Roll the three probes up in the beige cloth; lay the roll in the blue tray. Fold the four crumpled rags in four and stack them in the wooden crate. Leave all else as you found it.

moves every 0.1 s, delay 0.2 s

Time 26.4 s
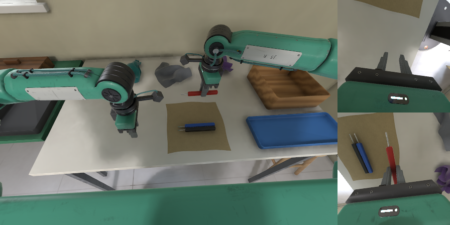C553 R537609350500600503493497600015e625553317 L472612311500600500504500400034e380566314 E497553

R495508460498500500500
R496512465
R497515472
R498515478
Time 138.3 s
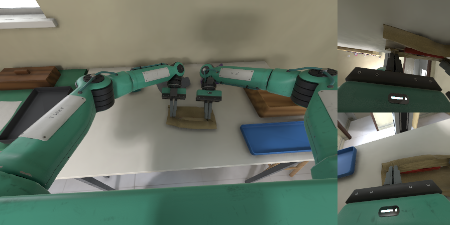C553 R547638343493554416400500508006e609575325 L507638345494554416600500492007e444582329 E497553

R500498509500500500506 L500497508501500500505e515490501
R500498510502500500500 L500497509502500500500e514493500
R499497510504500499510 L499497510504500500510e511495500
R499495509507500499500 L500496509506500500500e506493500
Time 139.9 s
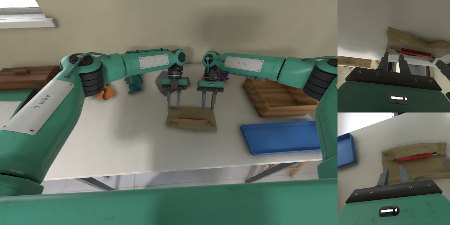C553 R548633352495582442400500508030e617564322 L507633353495581442600501492031e435564332 E497553

R500497492517500499500 L497499491517499499503
R500496492517500499500 L497497491517500499500
R500496492517500498496 L497497491517500499500
R501496492517501498500 L496497491517500499500e487479497
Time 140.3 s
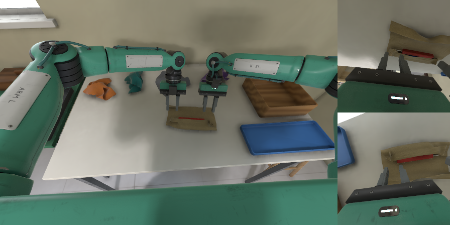C553 R548633349497592462400500507029e625559317 L506633349497592462600500493034e425556331 E497553

R500496492517501499500 L496497491517500499500
R500499492517500499500e510493491 L497499492517500499500
R500502493517500499500 L498503494517500499503
R500503494518500499500 L498505495517500499500
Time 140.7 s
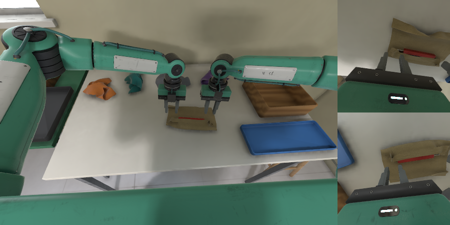C553 R549632346499599489400500508026e630556312 L505633346499599489600500493034e419547330 E497553

R500504494518500499497 L499504494517500499500
R499503493517500499500 L499503494518500499500
R499503493517500499500 L499503494518500499500
R499502493518500499500 L498503494517500499500
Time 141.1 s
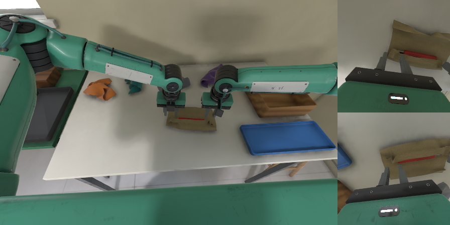C553 R549634344501599512400500508023e634557309 L505635344500599511600501493037e419542329 E497553

R500502493518500498500 L498503494517500499500
R500502493517500498500e500506500 L498502494518500499500e508497501
R500502494516500499500 L498502494517500499500e511499501
R499504497511500500500 L499506497510500499500e507504502
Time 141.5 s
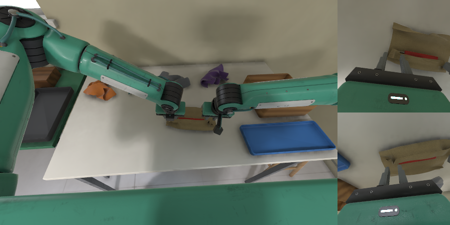C553 R549635341503592540400500508023e635559307 L504637342502592539600500493037e422540330 E497553

R499508499 L500509500e504508502
R499510501 L498511502
R499509501 L498511501
R499505500 L499507500
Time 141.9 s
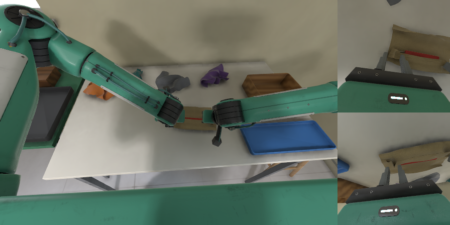C553 R549638340503588548400499508023e635562308 L504640342503588547600500493037e424541330 E497553

hold
hold
hold
hold
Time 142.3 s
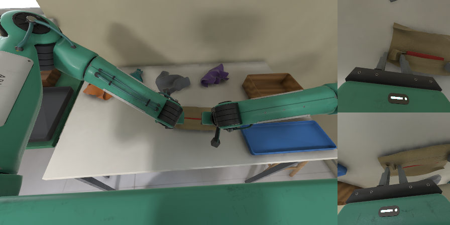C553 R549640341503588548400500508023e635563308 L504642342503588547600500493037e424543331 E497553

L499501499
R499500499 L499502498501500500494
R498500499 L500502498
R498500499500500500494 L501500498500500500490
L501500499
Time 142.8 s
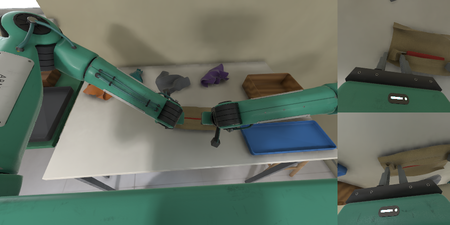C553 R549640341503588548400500508023e635563308 L504642342503588548600500493031e425544331 E497553

R499499499500500500490 L501499499500500500490
L501499499500500500490
R498498499500500500494 L502499499500500500495
R498499499500500500494 L502499499500500500495
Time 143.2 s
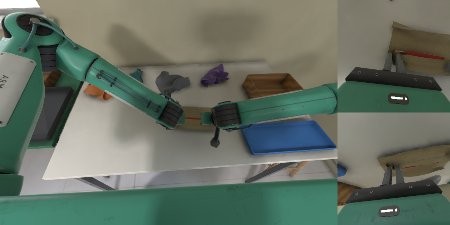C553 R549640341503588548400499508012e634563308 L505643342503588548600500493010e425544331 E497553

R499499499500500499495 L501500499
hold
hold
hold
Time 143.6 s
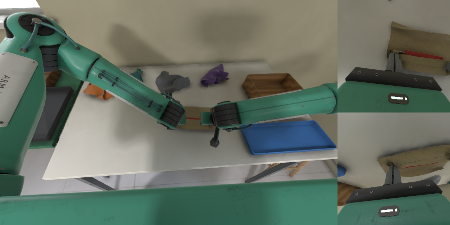C553 R548640341503588548400500508001e634563309 L506643342503588547600500493002e426544331 E497553

R500498500493500500500 L499496499493500500500
R501497500486500501500 L499494499486500501500e491492498
R500495501483500501500 L499492500483500501500e492490497
R499495501482500501500 L499493501482500501500
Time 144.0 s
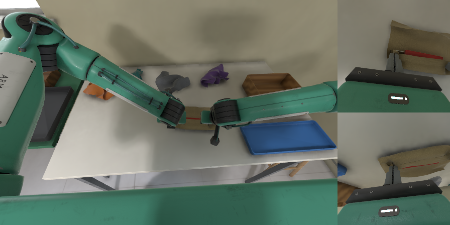C553 R549639341503593536400500508001e634561309 L506641342502593536600500493003e425543331 E497553

R499496501481500501500e496490504 L500493502482500501500e494500499
R499495502481500501500e495491507 L499494502481500501500e492506500
R499497502481500501500e493495507 L499495501481500501500e497507501
R499497502481500501500 L499496502481500501500e497516502
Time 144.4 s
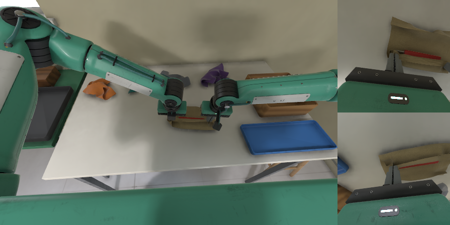C553 R548637342501600509400500508001e633556310 L506639343500600509600500493002e422542330 E497553

R499498502482500501500 L500496503481500501500e500521503
R499498502483500501500 L499498502482500501500e503521503
R499499501489500501500 L499498501489500500500
hold
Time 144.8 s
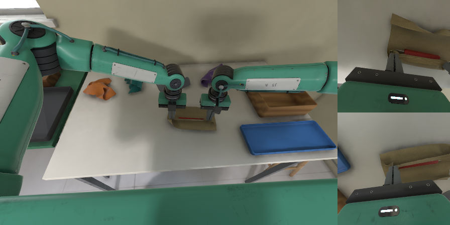C553 R548637343499599486400500508001e630557313 L506638344499599485600500493002e422549331 E497553

hold
hold
hold
R499500502492500500500 L498500500493500501500
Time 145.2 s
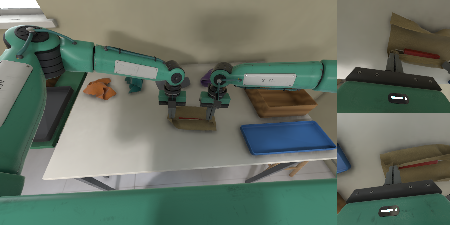C553 R548637343498598483400500508001e629557313 L506638344499598482600500493002e422550331 E497553

R499500503484500500500 L498500501485500501500
R499500505481500501500 L499501502481500501500
R499500505481500501500 L499501502481500501500
R499501503481500501500 L499501501481500501500
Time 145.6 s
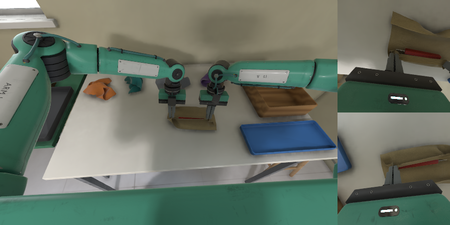C553 R548637344497594465400500508001e625559317 L506638345497594465600500493002e424556331 E497553

R499502503482500501500 L499501501481500501500e521522502
R499503503482500501500 L499502501481500501500
R499504504481499501500 L499502501482500501500
R498504503482499501500e474515514 L499502501482500501500
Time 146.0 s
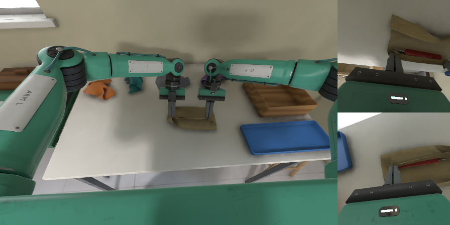C553 R548638347495578438400500508001e618565322 L505639346496578437600500493002e431564332 E497553

R498503503483500501500 L498502501483500501500
R499503502484500501500 L499502500484501501500
R500504501486500501500 L499502500486501501500
R500502500492500500500 L499501499491500501500
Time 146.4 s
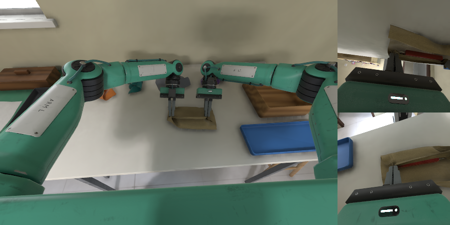C553 R548641348494562422400500508001e609572326 L505640346494562422600500493002e441575331 E497553

R499500499497500500500
hold
hold
hold
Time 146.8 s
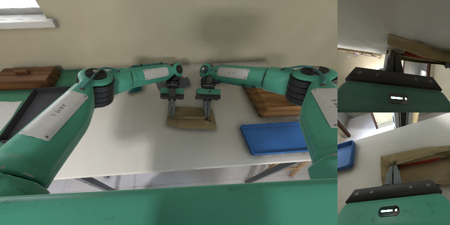C553 R548641348494556417400500508001e606575327 L505641346494555417600500493002e445578330 E497553

R501501500 L498501502
R502502501 L497503504
R502503501 L496504505
R503503502 L496504505
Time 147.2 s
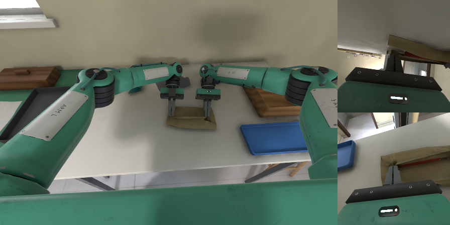C553 R548642349493556417400500508001e606575327 L505641348494555417600500493002e446579330 E497553

R502502501
L497500500
hold
hold
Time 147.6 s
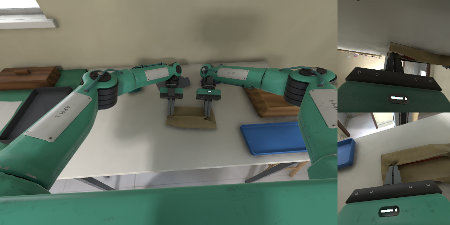C553 R549643349493556417400499508001e605575327 L504643349494555417600500493003e448580330 E497553

hold
R501500500500500499510 L498500500500500500505
R501500502500500499514 L498500502500500500513
R501500505 L497499504
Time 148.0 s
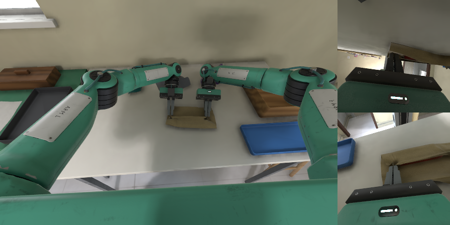C553 R549643350493556417400500508003e605576327 L504643350494555417600500493003e448580330 E497553

R500498507501499500509 L498497506501501500508e513498499
R500494510505500500500 L497494510505501500500e508491501
R500490514509500499506 L499490514509500499506e502486502
R500485517513500499500 L499486516513500499500
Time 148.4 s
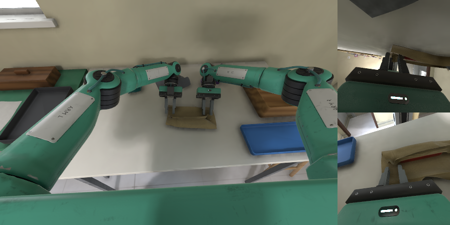C553 R550642354494559420400500508030e604575328 L503641354494559419600500492030e450578329 E497553

R499484516514500499500 L500484516514500499500
R499488510510500500500 L500488510510500499500
R499495503504500500500
hold
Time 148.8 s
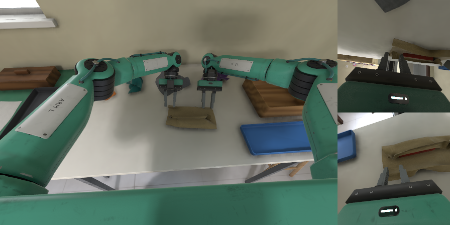C553 R550637360494571430400500508030e606568328 L504637360495571429600500492030e447570332 E497553

hold
hold
hold
L498499498
hold
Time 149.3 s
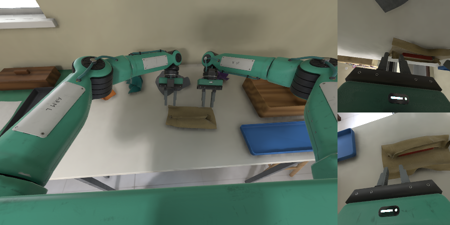C553 R550637360494571430400500508030e606568328 L504637360495571430600500492030e446569331 E497553

L499499498
L499499498
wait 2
R495494493504500499510e503490499 L485494500502500500500
R490489487509500499520e512485495 L471488501505500500500
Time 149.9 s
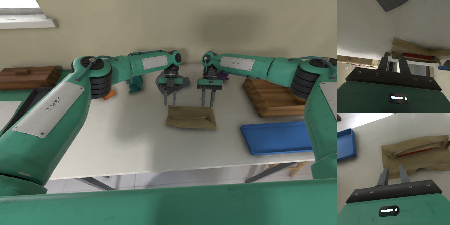C553 R550637360494571430400500508030e606568328 L504637359495571430600500492030e446569331 E497553

R487485483511500499500e514485494 L463485502506500499500
R487487483511500500509 L465486502505500499500
R488489487511500500500 L472491504
R488493488511500499510 L479497506501500500500
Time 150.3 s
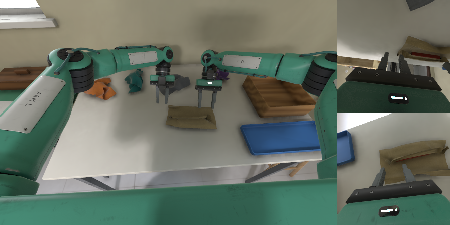C553 R545632353495582443400500508059e613562325 L489632361495576435600500493030e431562332 E497553

R487494488512500499500 L481499507
R487495488512500499510 L482499506
R487496487511500500500 L488499503e500499500
R487499486510500500511
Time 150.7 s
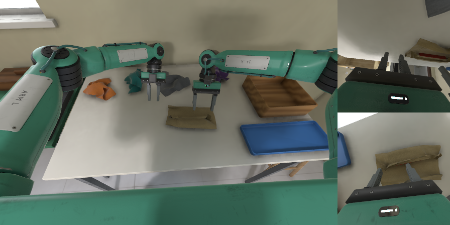C553 R539630349497590457400500507079e616557323 L482631364495576436600500492030e425562331 E497553

R487501485510500500500
R487501485510500499506e498493501
R488503486510500499500e498494501
R489506487510500499507e499497501
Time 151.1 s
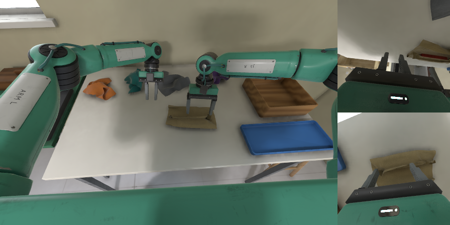C553 R534631343498596471400500507096e617555322 L481631364495576436600500492030e425561332 E497553

R491508488510501500500e498499501
R491507489510500500500
R492512491512500499500
R492515494514500499500
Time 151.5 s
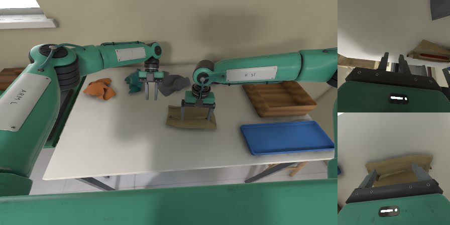C553 R531634339499599484400500508103e617553322 L481631364495576436600500492030e425561332 E497553

R495513500511500499500
R498509506507500500500
R500505511
R501502513
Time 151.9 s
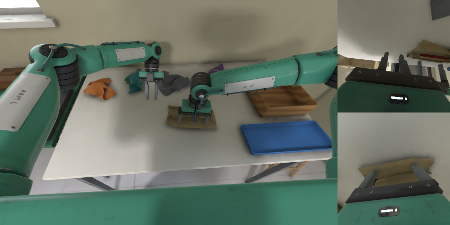C553 R529639339500600500400500507103e615554324 L482631364495576436600500492030e426561332 E497553

R501500514
R500499514
R500500513
R500500511
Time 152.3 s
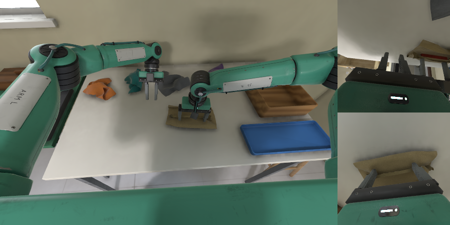C553 R529640346500600500400500508103e615555324 L482631364495576436600500492030e425561332 E497553

R500502508
R500504505
R500507502
R500509500
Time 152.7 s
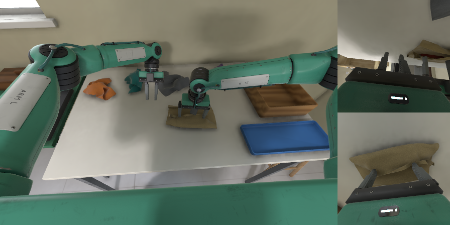C553 R530641349500600500400500507103e614556324 L482631364495576436600500492030e425561332 E497553

R500510499
R500511499
hold
hold
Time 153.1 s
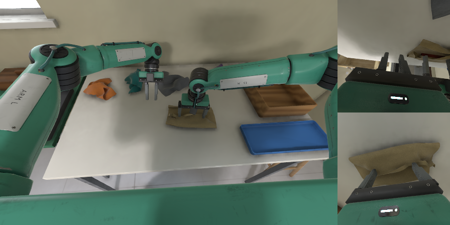C553 R530641350500600500400500507103e613556325 L482631365495576436600500492030e426561332 E497553

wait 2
L500499500
R500511499500500500497 L500499501
R500511499500500500509
hold
L500500500
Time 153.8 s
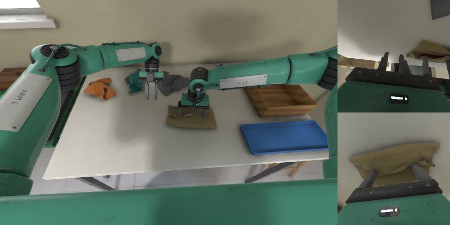C553 R529641350500600500400500507102e613556325 L482631365495576436600500492030e426561332 E497553

hold
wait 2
R501503499
R501495498
R501485497e503491498
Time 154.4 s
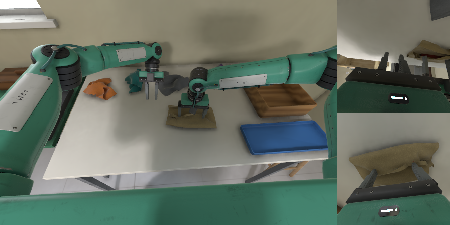C553 R529641350500600500400500507102e613556325 L482631365495576436600500492030e426561332 E497553

R500477496e502486498
R499483496
hold
hold
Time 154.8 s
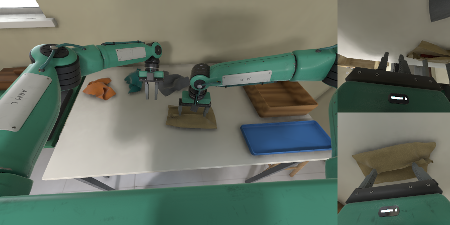C553 R530634348500600500400500507102e615551324 L482631365495576436600500492030e426561332 E497553

hold
hold
hold
R499508493500500500482
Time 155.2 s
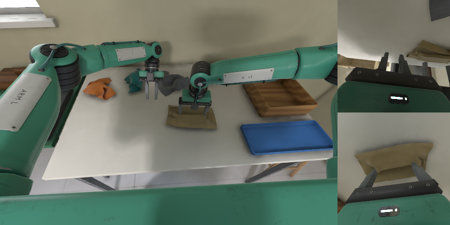C553 R529635348500600500400500507102e614552324 L482631365495576436600500492030e426561332 E497553

R498516489
R499516490
R499510495
R499505495
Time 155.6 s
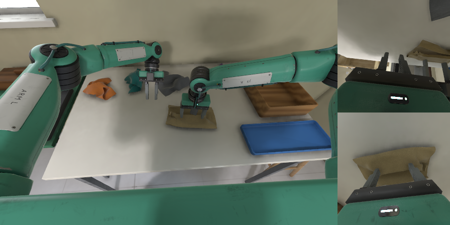C553 R529640345500600500400500507084e614554324 L482631365495576436600500492030e426561332 E497553

R499501492
R499500489
R499500489
R499499489
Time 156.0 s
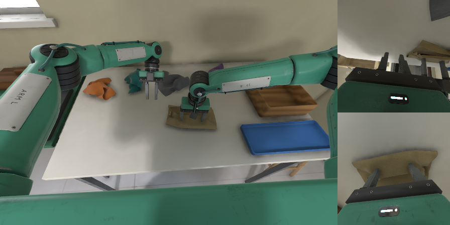C553 R529641343500600500400500507084e614555324 L482631365495576436600500492030e426561332 E497553

R499499488
R499500488
R499500489
R499499493
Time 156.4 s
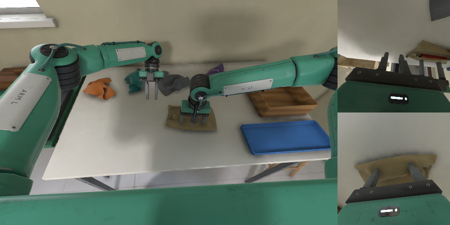C553 R529641338500600500400500507084e615555324 L482631365495576436600500492030e426561332 E497553

hold
hold
hold
R500493500
R500488503
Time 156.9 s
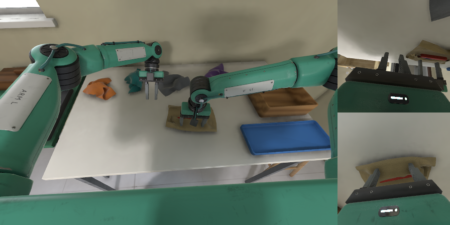C553 R529641337500600500400500507084e615555324 L482631365495576436600500492030e426561332 E497553

R500487513
R501490524e496493502
R501495530
R501502530
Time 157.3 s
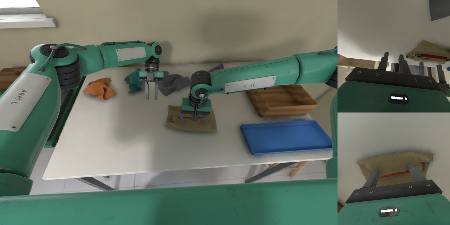C553 R529637342500600500400500507084e615553324 L482631365495576436600500492030e426561332 E497553

R501510522
R501515514501500500500
R500516505
R500513499
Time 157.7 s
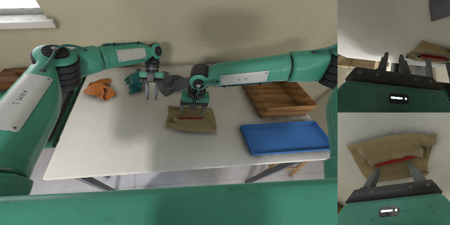C553 R530641352500600500400500507084e613556325 L482632365495576436600500492030e426561332 E497553

R499507493
R499502489
R499500488
R499499488
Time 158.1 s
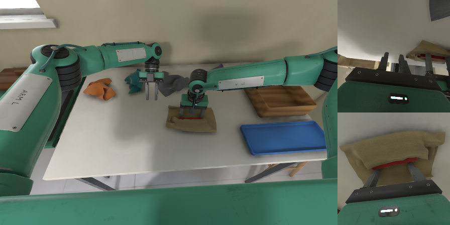C553 R529645350500600500400500507084e613558325 L482632365495576436600500492030e426561332 E497553

R499499488
R499498490
R499496498
R500492506500500500495
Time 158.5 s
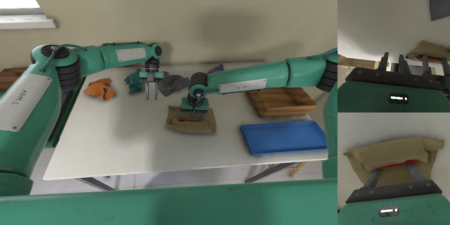C553 R529645346500600500400500507084e614558324 L482632365495576436600500492030e426561332 E497553

R500485512
R500480513
R500485508
R500493502
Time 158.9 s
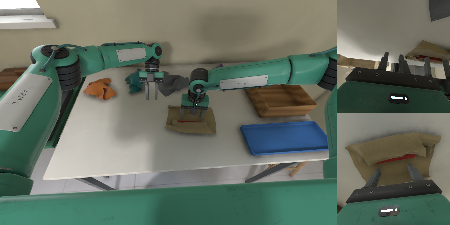C553 R530638351500600500400500508079e614555324 L482632365495576436600500492030e426561332 E497553

hold
hold
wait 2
R503499501500508500495e499497500 L501499499503502498500
R507498502500515500490 L503499500506505496497
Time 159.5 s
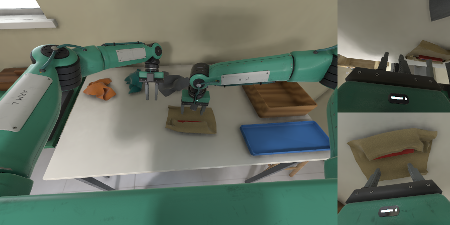C553 R530638351500600500400500508079e614555324 L482632365495576436600500492030e426561332 E497553

R509496503500518500500 L505499500508506495500
R509495503500518500496 L506499500508506495500
R509497503500518500500 L505500500508506496500
R509497503500518500494 L504499500508506496500
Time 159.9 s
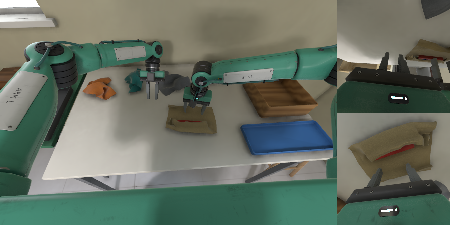C553 R532636352500600500404500528065e616552323 L483631365495582443599495485027e423558331 E497553

R509497503500519499500 L504499500508507495500
R508496503500519499495 L504499500507507495500
R508497502500518500500 L505499500507506495500
R508497503500518500495 L505499500508506495497
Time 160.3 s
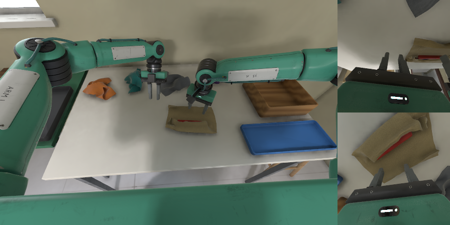C553 R537635354500600500417500556054e619552321 L486631366496589454596490474027e420556331 E497553

R509497503500518500500 L505499500508506495500
R509496503500518500495e504497497 L505499500508506495500e497495500
R509496503500518500500 L505500501507506496500
R508497503500518500496 L506500500507506496500
